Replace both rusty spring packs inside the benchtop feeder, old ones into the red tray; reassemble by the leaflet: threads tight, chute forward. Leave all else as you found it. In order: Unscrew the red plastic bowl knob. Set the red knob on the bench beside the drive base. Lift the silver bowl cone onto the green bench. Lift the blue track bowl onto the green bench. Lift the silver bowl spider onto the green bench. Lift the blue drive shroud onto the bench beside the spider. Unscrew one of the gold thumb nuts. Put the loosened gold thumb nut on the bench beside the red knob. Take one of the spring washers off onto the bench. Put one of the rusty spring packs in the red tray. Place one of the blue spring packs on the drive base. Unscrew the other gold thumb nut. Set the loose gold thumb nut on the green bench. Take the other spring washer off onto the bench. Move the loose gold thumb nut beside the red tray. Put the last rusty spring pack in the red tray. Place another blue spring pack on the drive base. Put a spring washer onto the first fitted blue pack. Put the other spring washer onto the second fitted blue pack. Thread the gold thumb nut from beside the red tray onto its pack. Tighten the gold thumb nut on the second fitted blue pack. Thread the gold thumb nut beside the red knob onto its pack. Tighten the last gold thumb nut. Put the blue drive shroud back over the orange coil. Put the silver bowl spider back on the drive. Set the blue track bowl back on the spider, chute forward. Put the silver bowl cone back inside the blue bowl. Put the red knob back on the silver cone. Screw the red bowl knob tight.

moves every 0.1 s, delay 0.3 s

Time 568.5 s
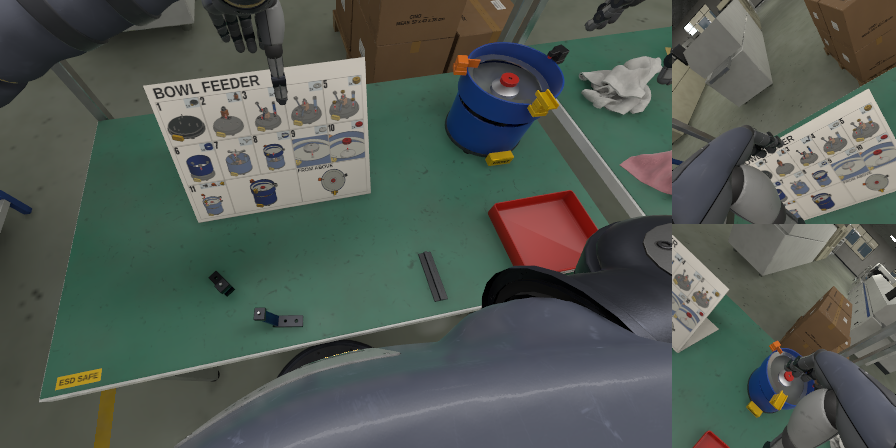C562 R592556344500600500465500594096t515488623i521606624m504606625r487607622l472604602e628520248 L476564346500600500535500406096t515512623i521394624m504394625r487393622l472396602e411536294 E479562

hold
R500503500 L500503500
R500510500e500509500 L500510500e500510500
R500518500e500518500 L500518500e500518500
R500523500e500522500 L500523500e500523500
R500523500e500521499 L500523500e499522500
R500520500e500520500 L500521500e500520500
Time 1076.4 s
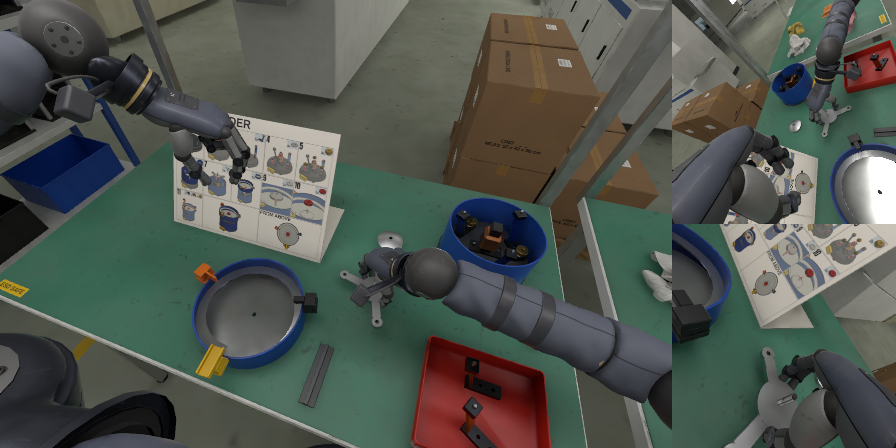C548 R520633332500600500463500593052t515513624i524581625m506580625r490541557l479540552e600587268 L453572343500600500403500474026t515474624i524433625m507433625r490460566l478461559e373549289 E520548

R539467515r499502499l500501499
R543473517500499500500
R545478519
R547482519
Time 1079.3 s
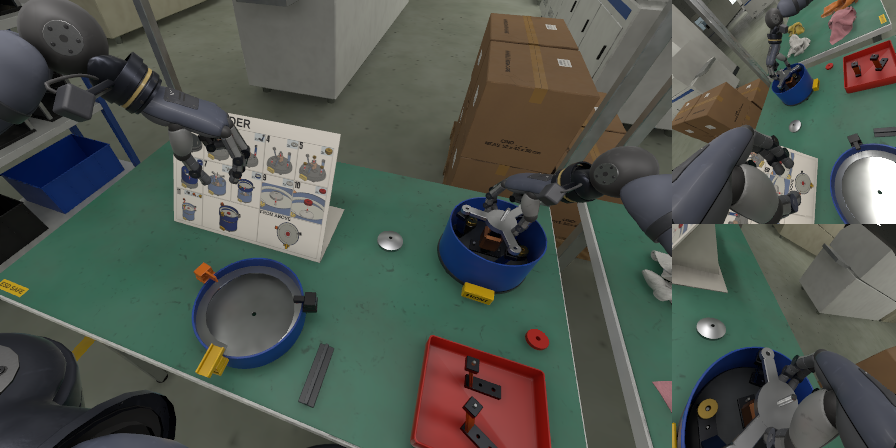C548 R586614358497600500461499592052t514513624i524580625m506580625r490543556l478542551e618570260 L453572343500600500403500474026t515474624i524433625m507433625r490460566l478461559e373549289 E520548

hold
hold
hold
hold
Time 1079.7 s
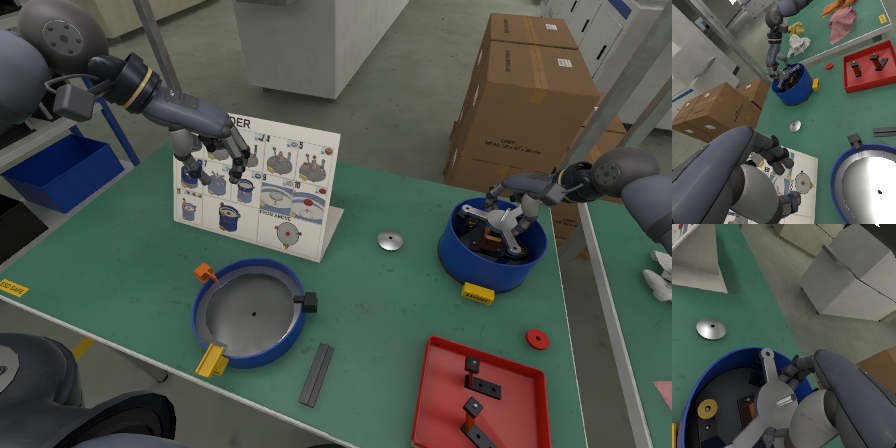C548 R586613358497600500461499592052t515513625i524580625m506579624r490543556l478542551e617570259 L453572343500600500403500474026t515474624i524433625m507433625r490460566l478461559e373549289 E520548

R500496499498500499500
R499493499496500499500t504537490m500483496
R499493500
hold
hold
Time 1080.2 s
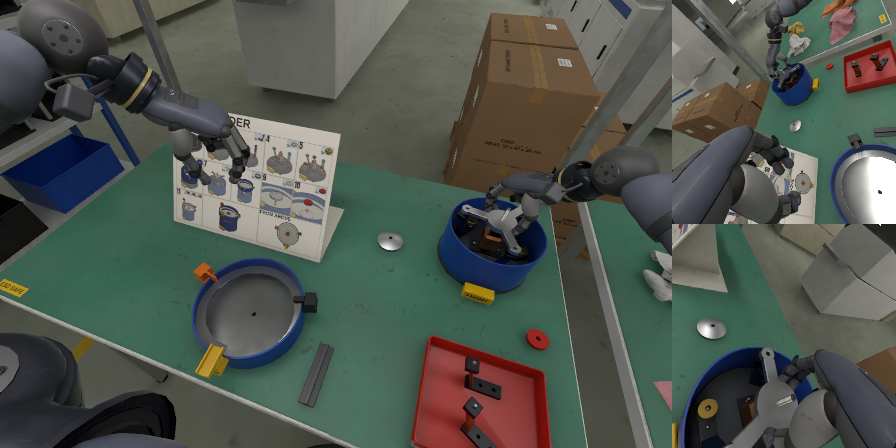C548 R586613357497600498461501592052t516513625i524580625m506579625r490543556l478542551e617568261 L453572343500600500403500474026t515474624i524433625m507433625r490460566l478461559e373549289 E520548

hold
hold
R501500500501500500500
R501501501501499501500
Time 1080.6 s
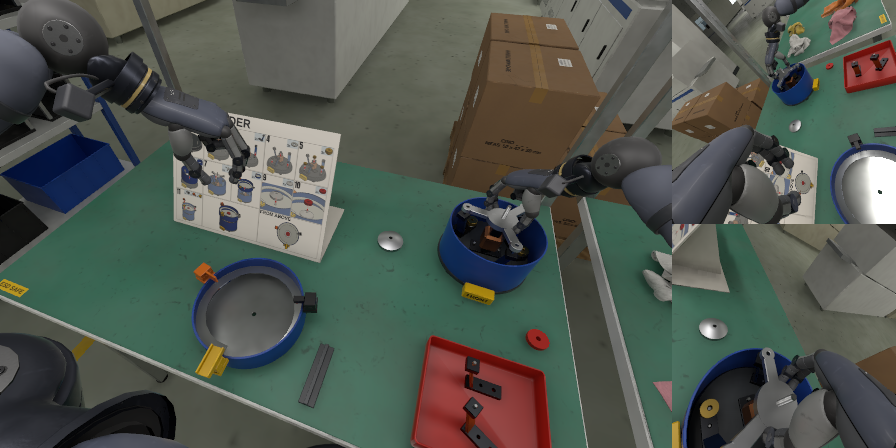C548 R586612357497600496461503592052t516513624i524580625m506580625r490543556l478542551e617568261 L453572343500600500403500474026t515474624i524433625m507433625r490460566l478461559e373549289 E520548

R501502501
R500503500
R500504500t502537490
R500505500
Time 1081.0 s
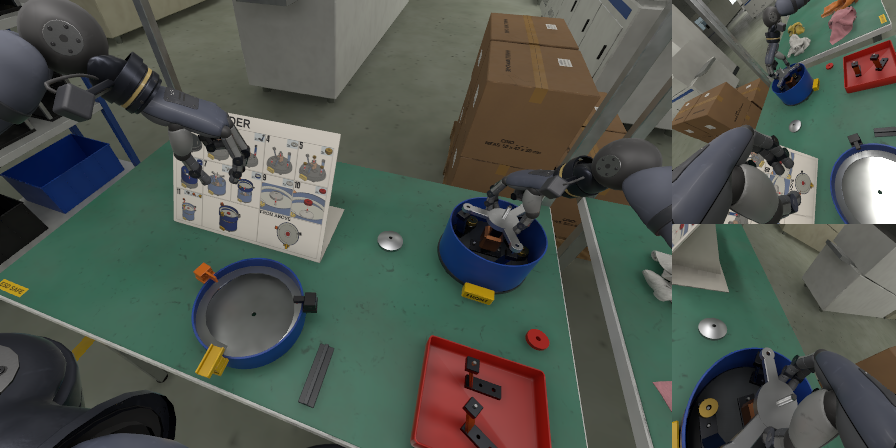C548 R586612358497600497460502592052t516513624i524580625m506580625r490543556l478542551e617569261 L453572343500600500403500474026t515474624i524433625m507433625r490460566l478461559e373549289 E520548

R500505499
R500504499
R500504499
hold
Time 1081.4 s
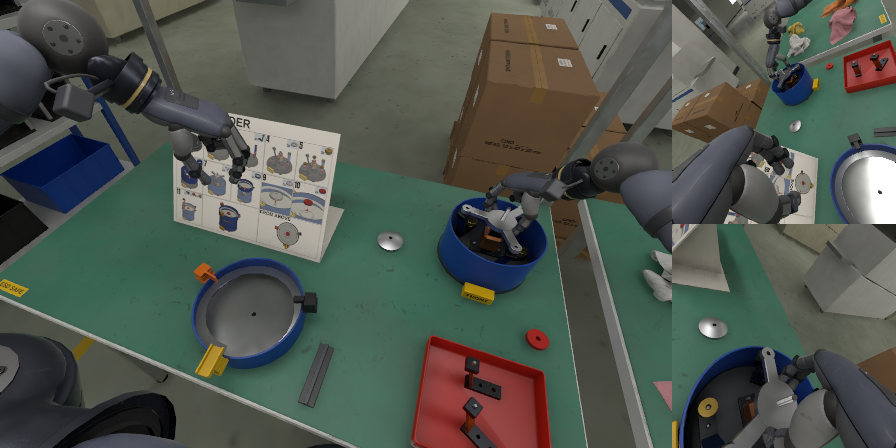C548 R586614358496600497460501592052t515513624i524580625m506580625r490543556l478542551e617570261 L453572343500600500403500474026t515474624i524433625m507433625r490460566l478461559e373549289 E520548

R500500500500500500500
hold
R500500500
hold
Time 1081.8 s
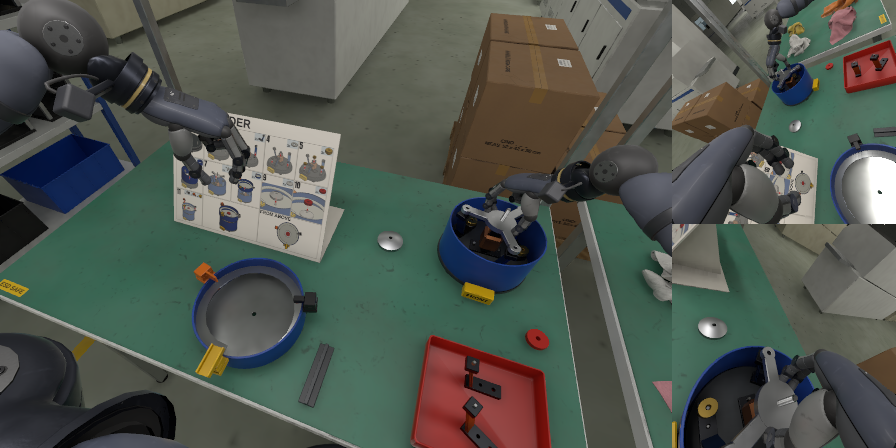C548 R586614358496600498460500592052t515513624i524580625m506580625r490543556l478542551e617570261 L453572343500600500403500474026t515474624i524433625m507433625r490460566l478461559e373549289 E520548

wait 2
R499498499499500498500
R499495499
R498493499499500498500
R498493499499500498500
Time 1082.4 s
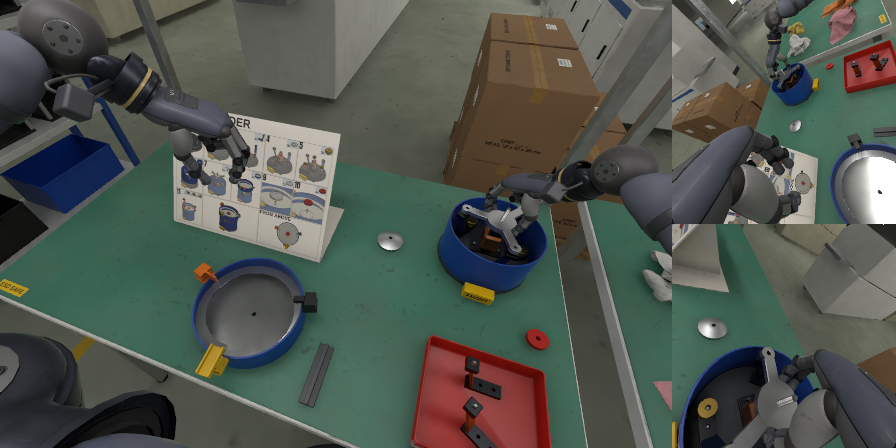C548 R586614358497600498460501592052t515513624i524580625m506580625r490543556l478542551e617569261 L453572343500600500403500474026t515474624i524433625m507433625r490460566l478461559e373549289 E520548

R499495500
R500497500
hold
hold
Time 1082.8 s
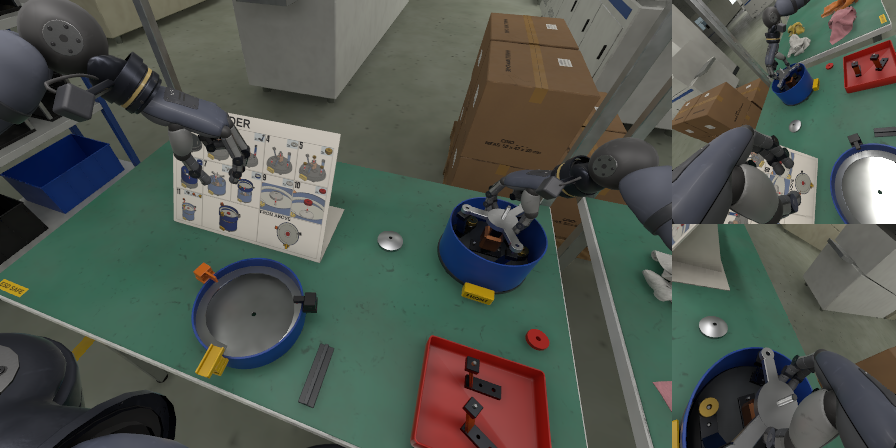C548 R586612358500600496460503592052t515513624i524580625m506580625r490543556l478542551e617568261 L453572343500600500403500474026t515474624i524433625m507433625r490460566l478461559e373549289 E520548

hold
R500500500500501501500
R500501501501501501500
R500503501
R500504500
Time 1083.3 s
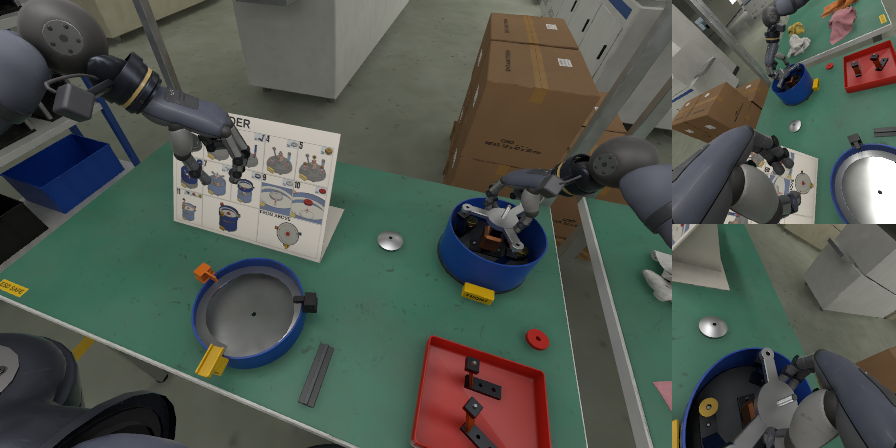C548 R586612358499600496461503592052t515513624i524580625m506580625r490543556l478542551e617568261 L453572343500600500403500474026t515474624i524433625m507433625r490460566l478461559e373549289 E520548

R500504500
R500504500
R500505500
R500506500
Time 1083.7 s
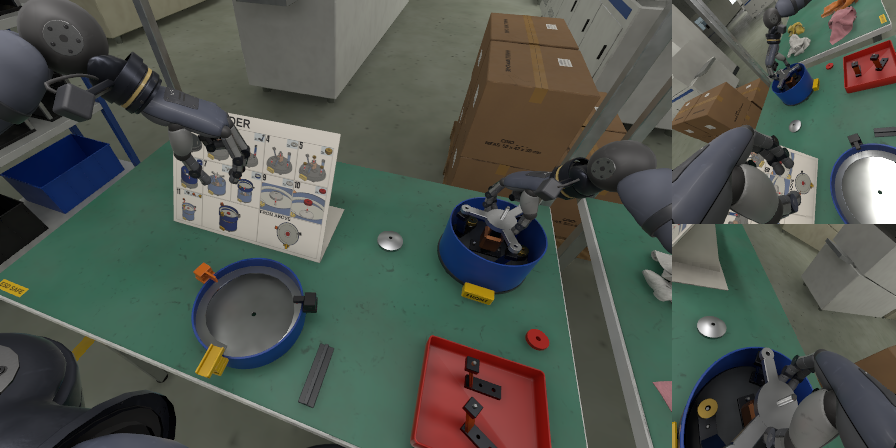C548 R586613358498600497461502592052t515513624i524580625m506580625r490543556l478542551e616569261 L453572343500600500403500474026t515474624i524433625m507433625r490460566l478461559e373549289 E520548

R500506500
R500500501500500500500
R501497501500500500500
hold
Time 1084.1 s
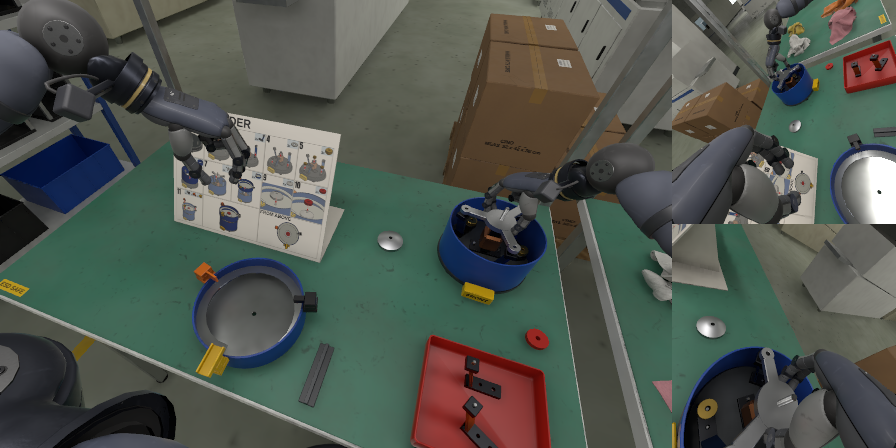C548 R586614358498600498461502592052t514513624i524580625m506580625r490543556l478542551e617570261 L453572343500600500403500474026t515474624i524433625m507433625r490460566l478461559e373549289 E520548

hold
R500499500
hold
hold
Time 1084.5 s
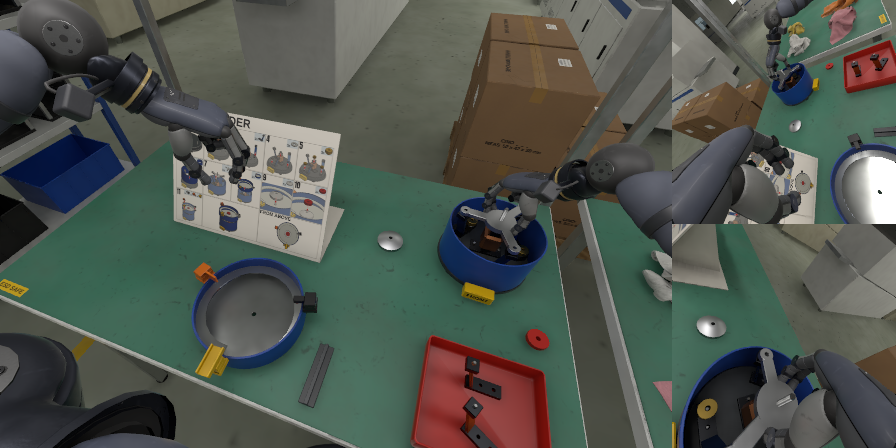C548 R586614358499600498461502592052t514513624i524580625m506580625r490543556l478542551e616570261 L453572343500600500403500474026t515474624i524433625m507433625r490460566l478461559e373549289 E520548

R500500499499501501500
R501503499499501503500
R501504499499501503500
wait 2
Rt504536491i498482497m500484496
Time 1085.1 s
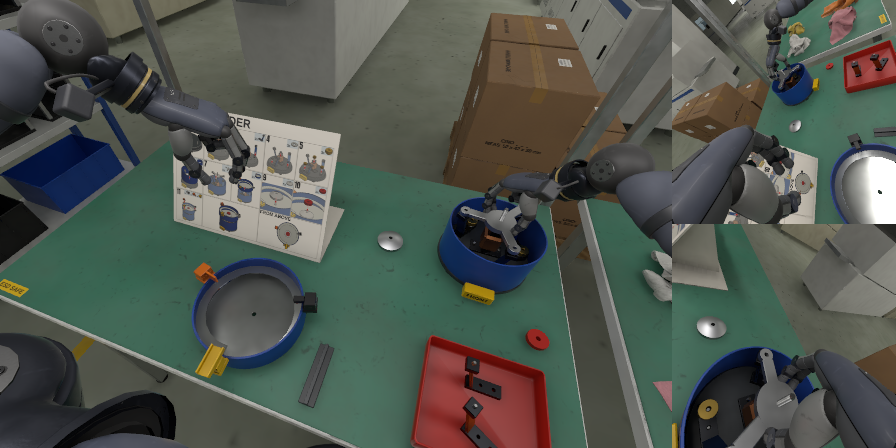C548 R586614358496600497462501592052t514513624i524580625m506580625r490543556l478542551e617570261 L453572343500600500403500474026t515474624i524433625m507433625r490460566l478461559e373549289 E520548

Rt502518498i499491499m500492499
Rt500499500i500501500m500500501
R500501500t500498500i500502500m500501500
Rt500498500i500503500m500503500
Rt500497500i500503500m500503500
R500499499t501491499i499508500m500509500r500498502l500499502
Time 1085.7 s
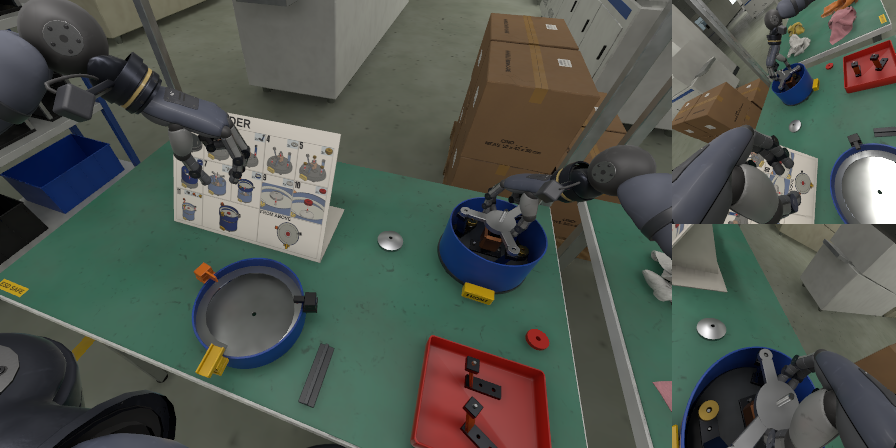C548 R586614358495600497462501593056t514511624i525582625m506581625r490543556l478542551e616570261 L453572343500600500403500474026t515474624i524433625m507433625r490460566l478461559e373549289 E520548

R500493500t501486499i499514500m500515500r500499504l500499503
R500486500t501490500i499510500m500510500r500498507l501498506
R500478500l501499503
R500475500r500500504
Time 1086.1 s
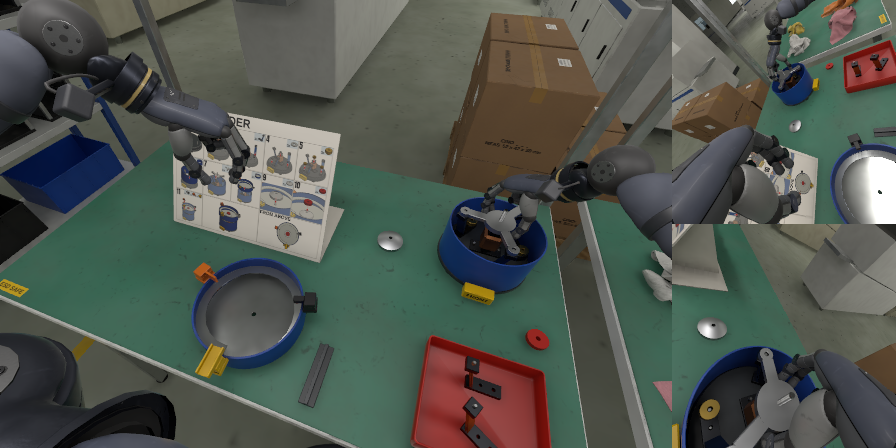C548 R586614358495600496462502593073t514503624i524591626m506590625r490542557l478541552e616570261 L453572343500600500403500474026t515474624i524433625m507433625r490460566l478461559e373549289 E520548

R500482500t500501500r500500502l500500502
Rr500500502
Rr500500502
Rr500500502l500500502
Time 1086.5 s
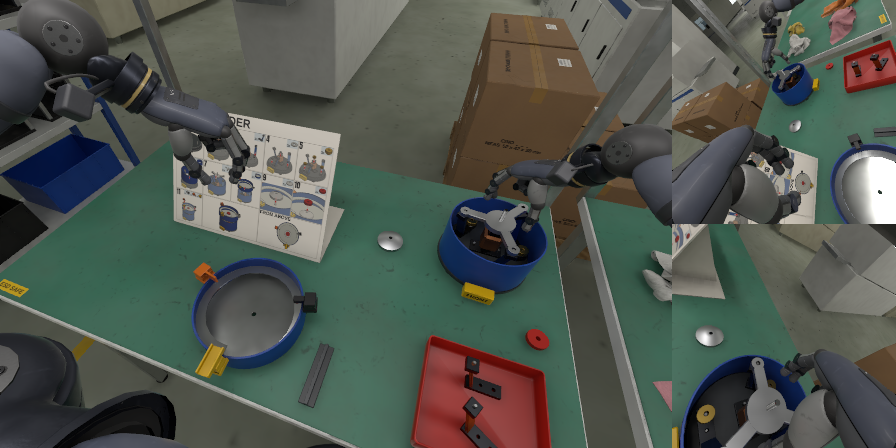C548 R586605358495600496462502593083t515498624i524596626m506595625r490541563l478540556e617566262 L453572343500600500403500474026t515474624i524433625m507433625r490460566l478461559e373549289 E520548

Rr500499501
Rr500499501l501500501
R507502501
R519505503l501499501
R528507505
R529509505
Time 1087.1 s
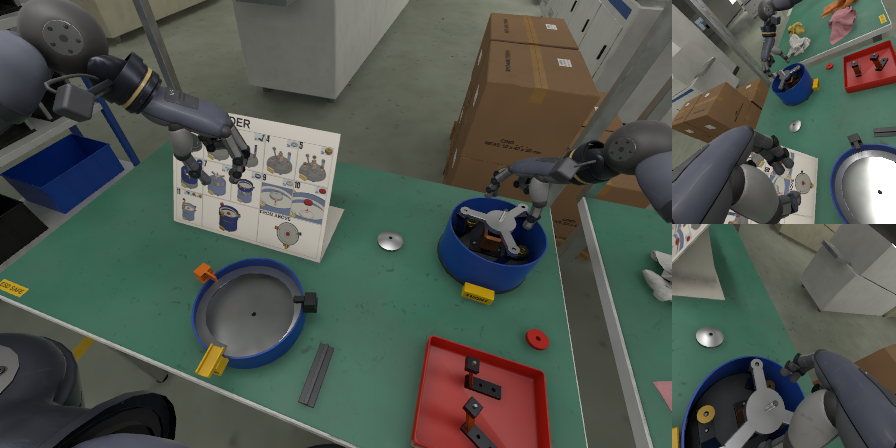C548 R586605358496600496462502593082t515498624i524596626m506595625r490540566l478540559e617566262 L453572343500600500403500474026t515474624i524433625m507433625r490460566l478461559e373549289 E520548

R522510502
R513510499
R507508498
R504505497
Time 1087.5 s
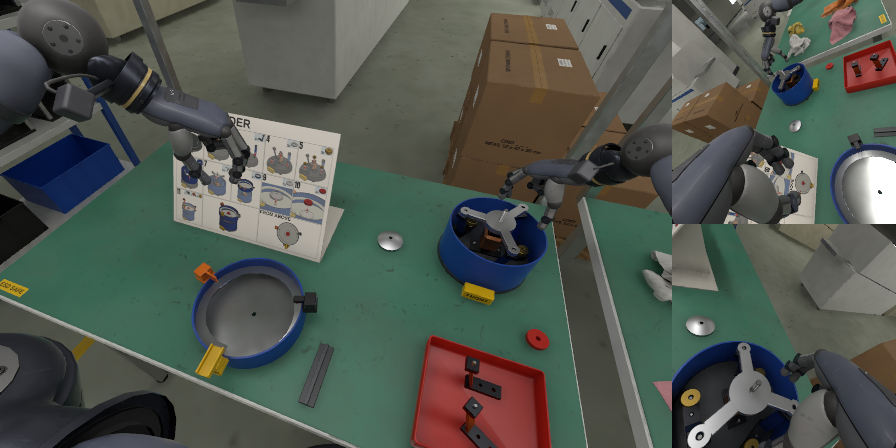C548 R597608360495600496462502593082t515498624i524596626m506595625r490540566l479539560e617567262 L453572343500600500403500474026t515474624i524433625m507433625r490460566l478461559e373549289 E520548

R503502497
R503501497
R501498499
R498494501
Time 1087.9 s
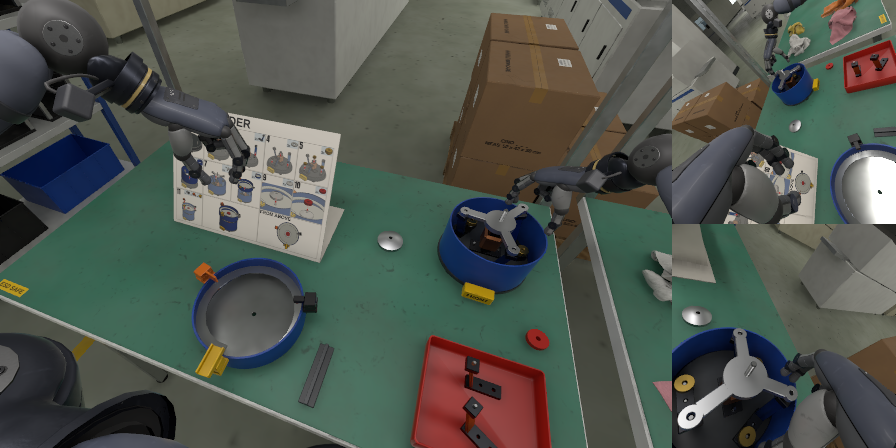C548 R600611359495600496462502593082t515498624i524596626m506595625r490540566l479539560e617568260 L453572343500600500403500474026t515474624i524433625m507433625r490460566l478461559e373549289 E520548

R496487503
R496479504e500488505
R497480503e500489504
Re500495501
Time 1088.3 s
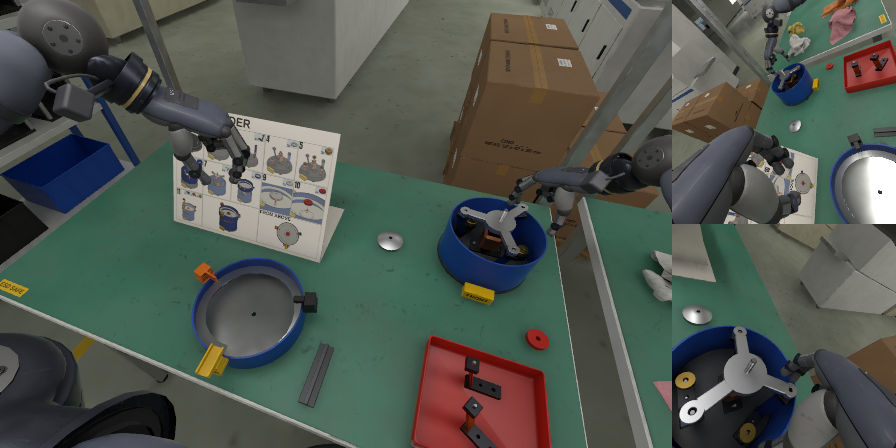C548 R600610359495600496462502593082t515498624i524596626m506595625r490540566l479539560e617567261 L453572343500600500403500474026t515474624i524433625m507433625r490460566l478461559e373549289 E520548

hold
hold
R501500500
R501501499
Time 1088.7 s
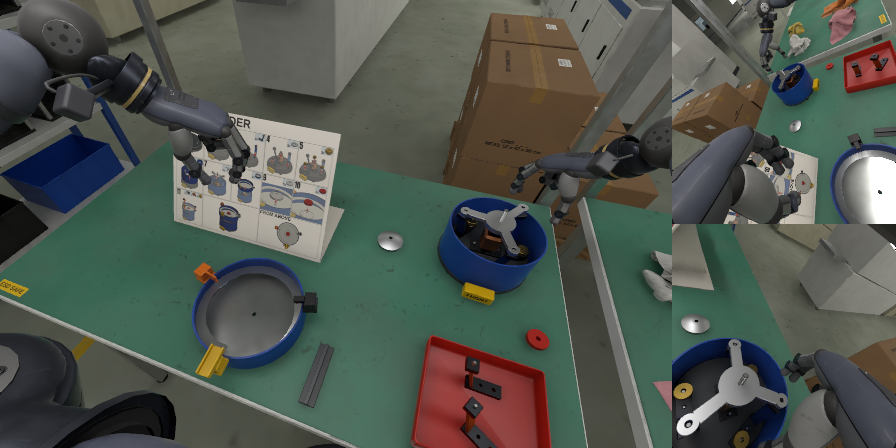C548 R599604360496600496462502593082t515498624i524596626m506595625r490540566l479539560e617565262 L453572343500600500403500474026t515474624i524433625m507433625r490460566l478461559e373549289 E520548

R500502498
R501504496
R501504496
R501505496
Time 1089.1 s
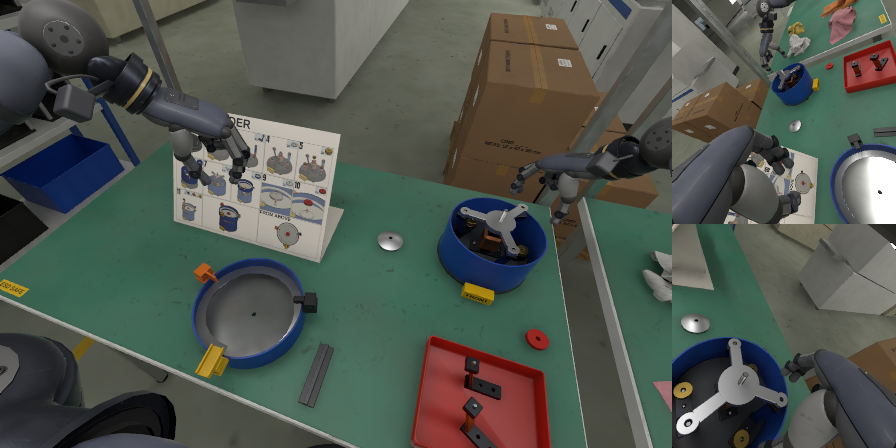C548 R599604360495600496462502593082t515498624i524596625m506595625r490540566l479539560e618565261 L453572343500600500403500474026t515474624i524433625m507433625r490460566l478461559e373549289 E520548

R501505497
R501504497
R501504497
R502504496
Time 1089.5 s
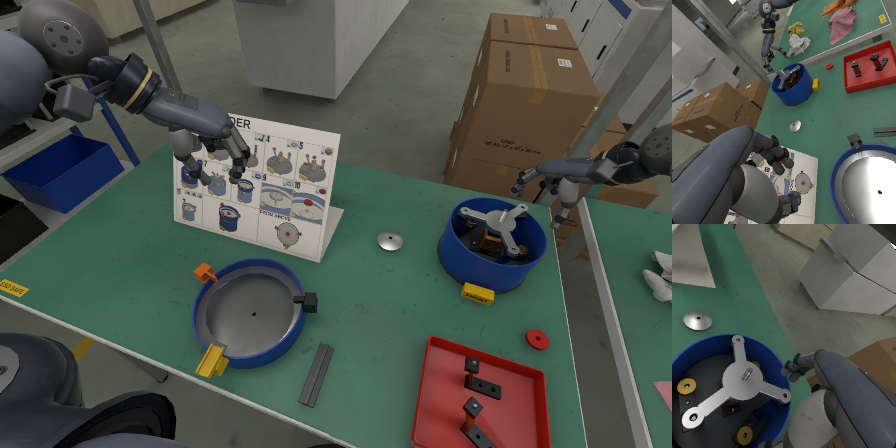C548 R600606358495600496462502593082t515498624i524596626m506595625r490540566l479539560e618566260 L453572343500600500403500474026t515474624i524433625m507433625r490460566l478461559e373549289 E520548

R502505496
R501505497
R501505497
R501504497
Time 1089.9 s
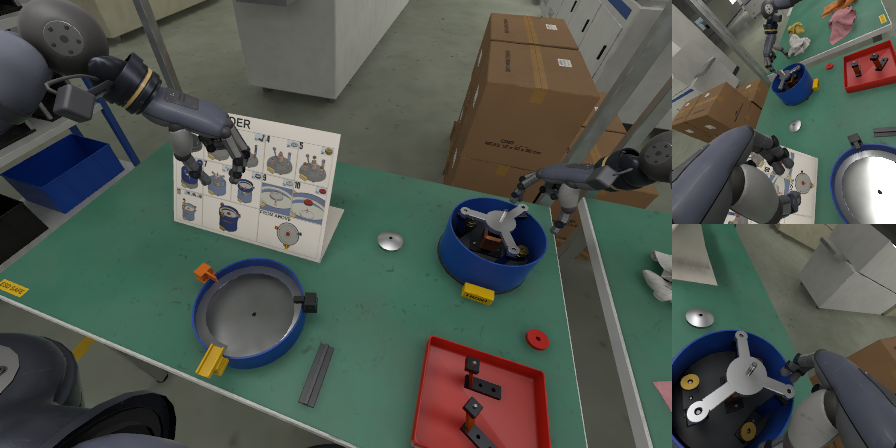C548 R600608357496600496462502593082t515498624i524596626m506595625r490540566l479539560e619567258 L453572343500600500403500474026t515474624i524433625m507433625r490460566l478461559e373549289 E520548

R501504497
R501504498
R501503499
R501504499
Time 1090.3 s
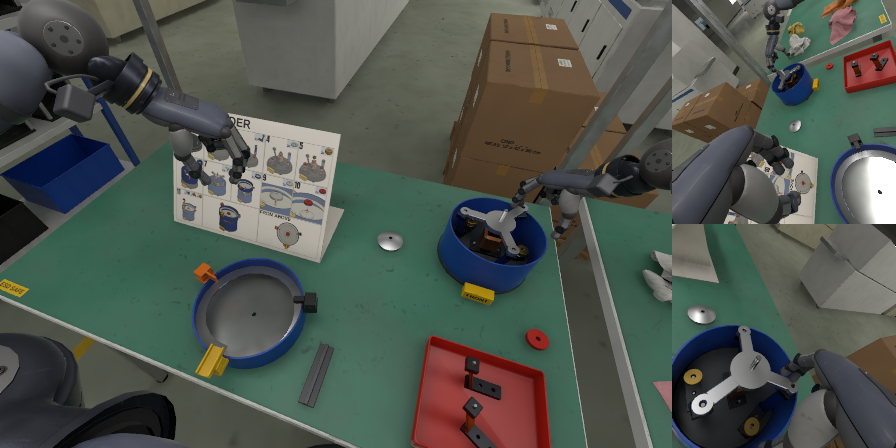C548 R601610355495600496462502593082t515498624i524596626m506595625r490540566l479539560e620568257 L453572343500600500403500474026t515474624i524433625m507433625r490460566l478461559e373549289 E520548

R502505499
R502506499
R502508499
R502509499m499499501
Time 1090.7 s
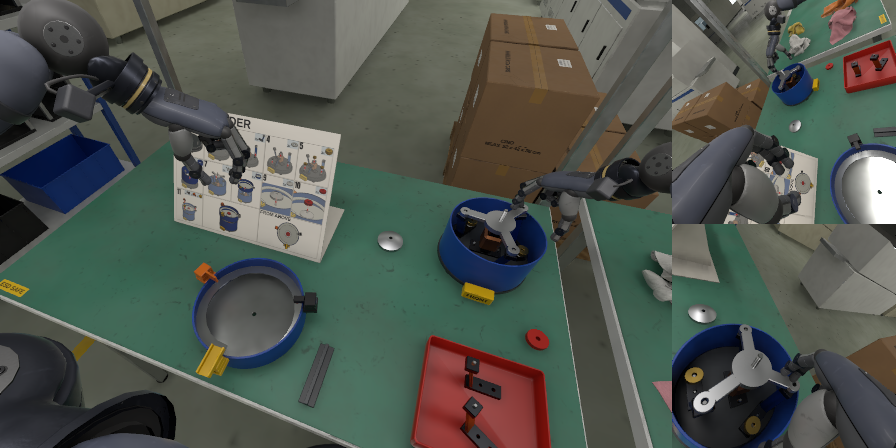C548 R601611355495600497462501593082t515498624i524596626m507596625r490540566l479539560e620569257 L453572343500600500403500474026t515474624i524433625m507433625r490460566l478461559e373549289 E520548

R502510499
R501501500499500500500
R501500500498500500500m499499502
hold
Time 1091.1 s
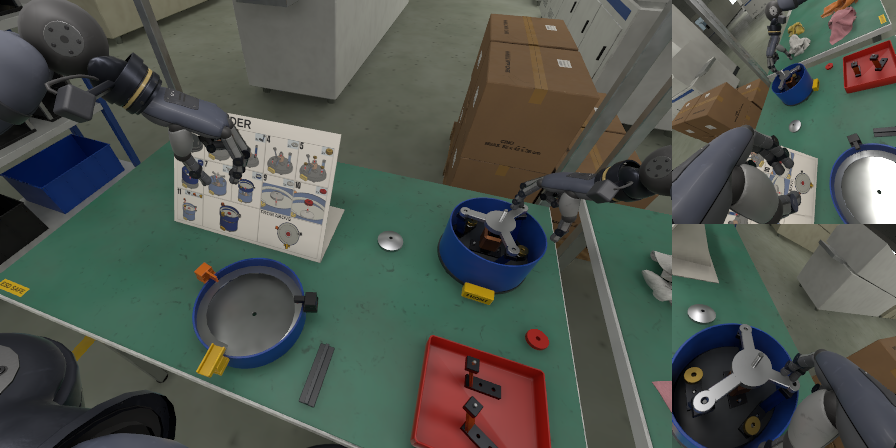C548 R601611356495600499462499592082t515498624i524596625m507596624r490540566l479539560e620569256 L453572343500600500403500474026t515474624i524433625m507433625r490460566l478461559e374549290 E520548

Rm499499501
hold
hold
R502503499
